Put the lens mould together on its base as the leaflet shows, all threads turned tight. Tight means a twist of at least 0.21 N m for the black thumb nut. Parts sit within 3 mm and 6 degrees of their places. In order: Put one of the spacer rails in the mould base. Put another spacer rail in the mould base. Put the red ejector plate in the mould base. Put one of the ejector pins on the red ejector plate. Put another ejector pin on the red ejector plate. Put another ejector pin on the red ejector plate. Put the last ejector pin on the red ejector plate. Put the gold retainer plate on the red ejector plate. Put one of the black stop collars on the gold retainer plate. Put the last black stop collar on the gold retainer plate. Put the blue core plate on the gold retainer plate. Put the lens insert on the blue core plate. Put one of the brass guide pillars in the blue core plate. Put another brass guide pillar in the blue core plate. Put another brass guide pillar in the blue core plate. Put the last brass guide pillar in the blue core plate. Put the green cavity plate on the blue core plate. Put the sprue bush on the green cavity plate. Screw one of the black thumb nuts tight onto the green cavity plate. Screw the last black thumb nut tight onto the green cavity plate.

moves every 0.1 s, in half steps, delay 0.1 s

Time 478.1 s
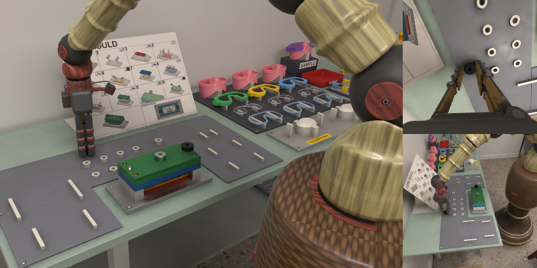C528 R421645490499600500537501407030e492515439

R522456476500472500500
R535450458500450500500
R548460443499434498500
R551462437499426498500
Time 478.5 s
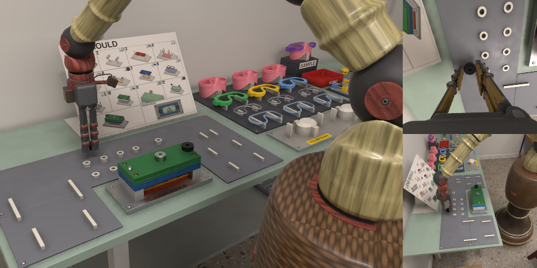C528 R425638486499600500556501417030e495506436

R552466434499424498500
R553468436499424498500
R553466436499424498500
R553466436499422498500
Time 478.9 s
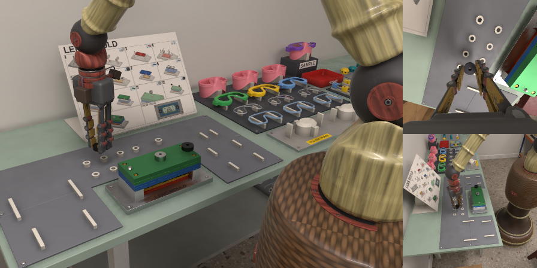C528 R438630470499600501594501467030e504489425

R553466436499422498500
R554470438497424499500
R555474435497424499500
R555478435499424498500
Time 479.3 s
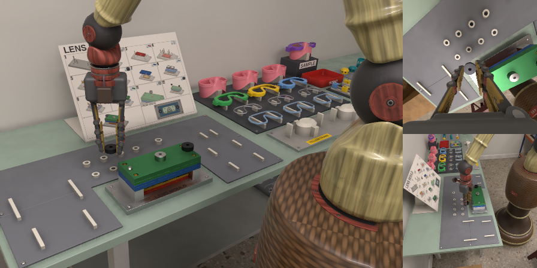C528 R448625458499600500599501517030e511480419

R553484436500426500500
R545496446499440498500
R534506461499458498500
R520506481497478499500
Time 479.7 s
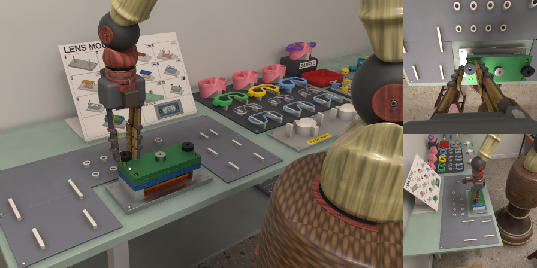C528 R458622444499600501576500565030e518473411

hold
hold
hold
R502496499
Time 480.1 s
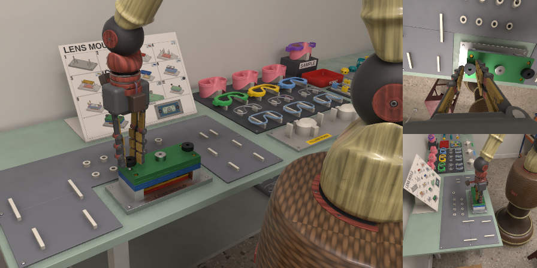C528 R461623442500600499570501572030e519473410

hold
R502500499
R503506501
R503506501
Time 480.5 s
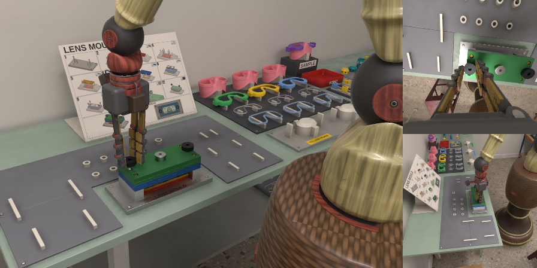C528 R461624442500600500570501572030e519473410

hold
R502498499503500501500
hold
hold
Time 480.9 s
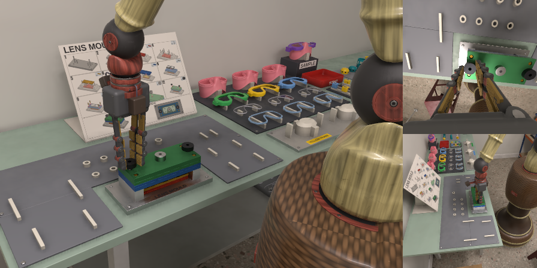C528 R461625442499600500570500572030e518474411

R502496499500546500500
R501496497500592500500
R501496497500608500500
R500496500500608500500
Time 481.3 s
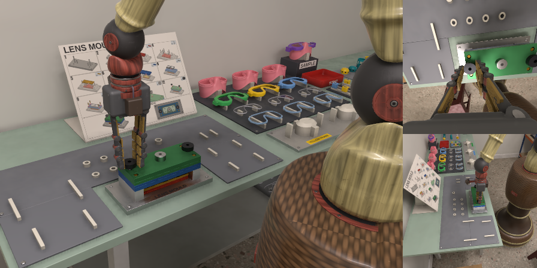C528 R461625442499600500590501545030e518473410

R500496500500608500500
R500496500500610500500
R502496499500610500500
R502496499500608500500
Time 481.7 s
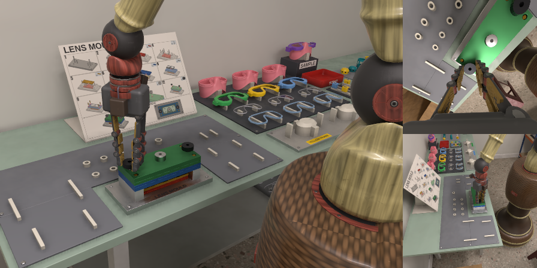C528 R460625442499600500594501465030e518474410

R502496499500608500500
R502496499500610500500
R502496499498610501500
R503496501498608501500
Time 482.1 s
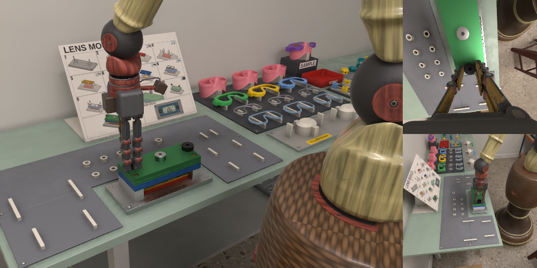C528 R460625442500600501538501407030e518474410

R502496499500608500500
R502496499500610500500
R504496498498610501500
R504496498500610500500
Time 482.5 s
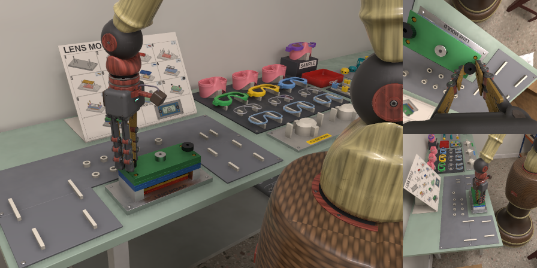C528 R460625442500600500458500409030e518474411

R504496498500608500500
R504496498500608500500
R504496498500610500500
R504496498500610500500
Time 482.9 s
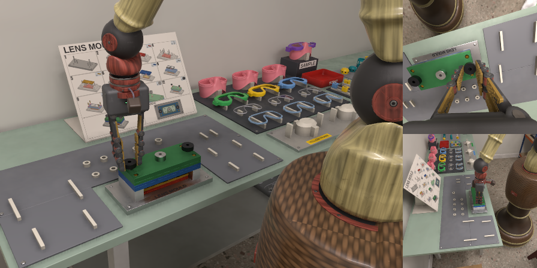C528 R460625443500600500405500469030e518474411

R504496498500608500500
R503496496501608502500
R503496496500610500500
R503496496500610500500
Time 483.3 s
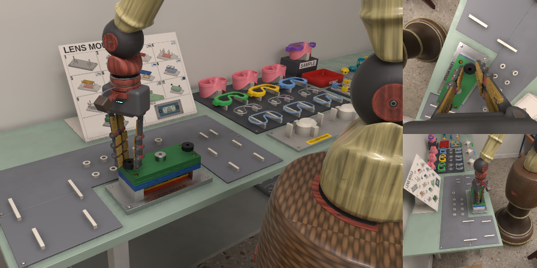C528 R461625442500600500413500548030e518474411

R503496496501610502500
R501496497501608502500
R501496497500608500500
R501496497501602502500
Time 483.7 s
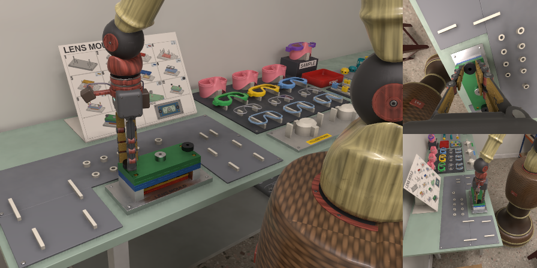C528 R461625442500600500476500597030e518474411

R501496497501564502500
R501496497500522500500
R502496499500504500500
hold
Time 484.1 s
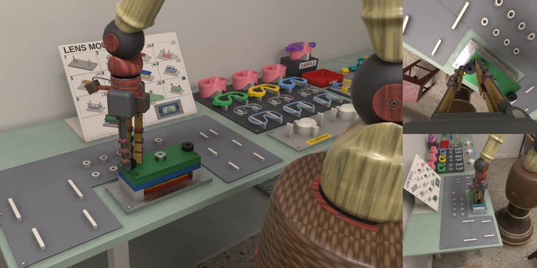C528 R461625442500600500525500597030e518474411

R502496499500500500510
R502496499500498500509
hold
hold
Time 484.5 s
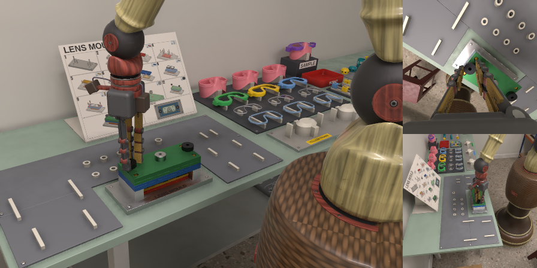C528 R461625442500600500525500597030e518474411

hold
hold
R502498499500494500500
R502498499500456500500
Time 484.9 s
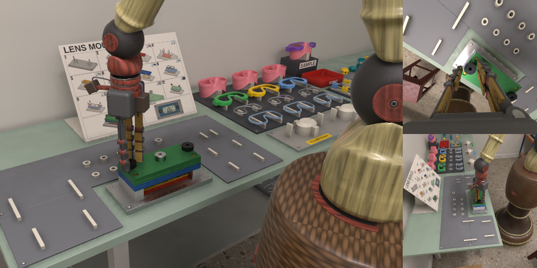C528 R461625442500600500524500597039e518474411

R503498501500414500500
R503496501500394500500
R503496501500390500500
R503496501500390500500
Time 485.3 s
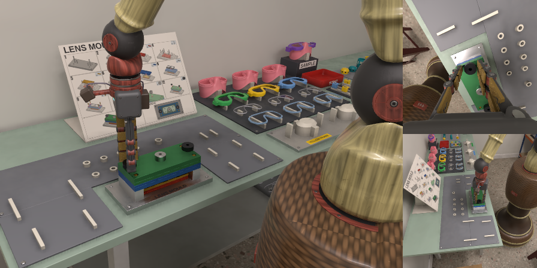C528 R461625442500600500462500592039e518474411

R501498502500392500500
R501498502498392501500
R501496502498392501500
R503496501500392500500
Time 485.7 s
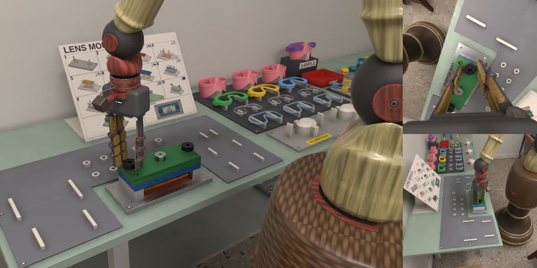C528 R461625442500600500406500535039e518474411

R502496499500390500500
R502498499500390500500
R500498500500392500500
R500498500500392500500
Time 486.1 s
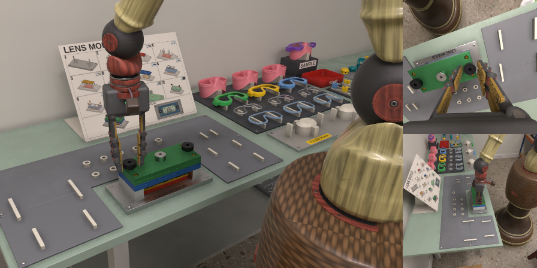C528 R460625442500600500411500455039e518474411

R500496500500392500500
R502496499500392500500
R502496499500392500500
R502496499500390500500
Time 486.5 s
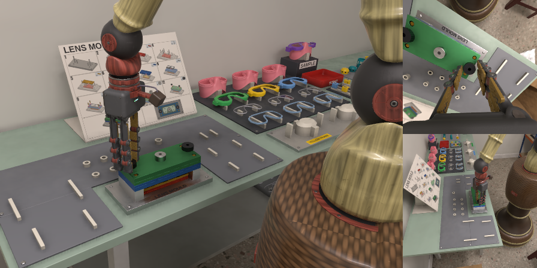C528 R460625442500600500472500404039e518474411

R502498499500390500500
R502498499500392500500
R502498499500392500500
R502496499500392500500
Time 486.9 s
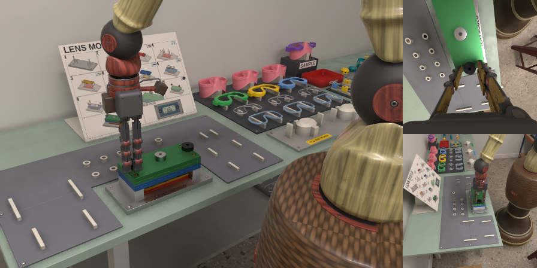C528 R460625442500600500560500420039e518474411

R504496500500392500500
R504496500498390501500
R504498498498390501500
R502498499500392500500
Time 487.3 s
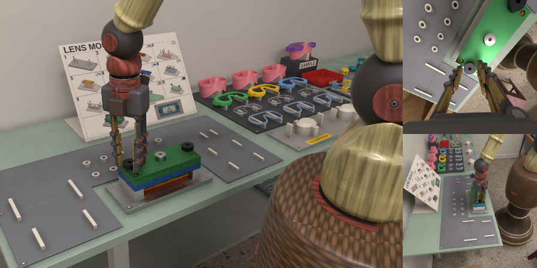C528 R460625442500600500598500480039e518474411

R503496501500392500500
R503496501500392500500
R504496500500398500500
R504498500500436500500
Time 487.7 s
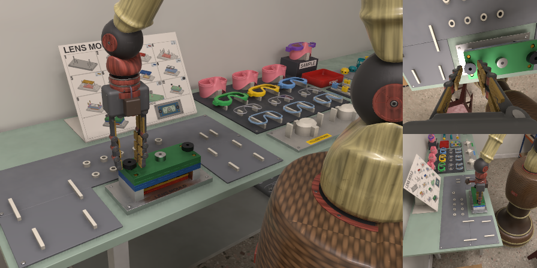C528 R460625442500600500582500557039e518474411

hold
hold
R502496499500500500477
hold
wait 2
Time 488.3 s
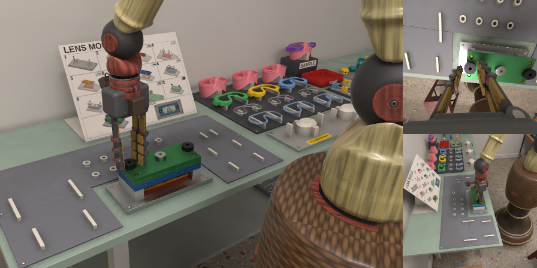C528 R461625442500600500570500572039e518474410

hold
hold
hold
hold
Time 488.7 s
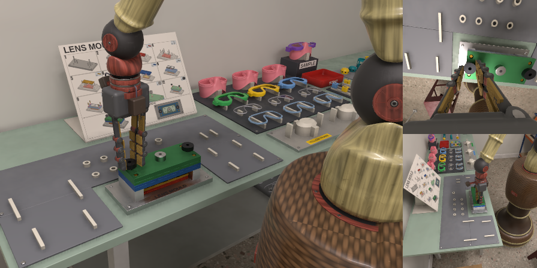C528 R461625442500600500570500572031e518474410

hold
hold
R500498500501508502500
R500498500501546502500
